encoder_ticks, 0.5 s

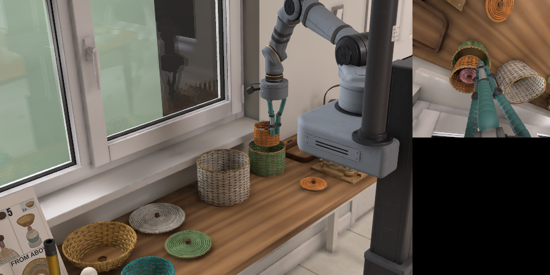R joints 50 -34 63 87 -9 35 80, 560 -238 178, -1 0 -100, -97 26 1, 8. Torso joints 934. Base. Camera -595 1161 929, 68 -62 -39, -69 -73 -4
2619,1662,2770,3036,1940,2449,2962,8,934,0,0,2048

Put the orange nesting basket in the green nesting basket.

2609,1670,2818,3010,1948,2422,2970,0,934,0,0,2048
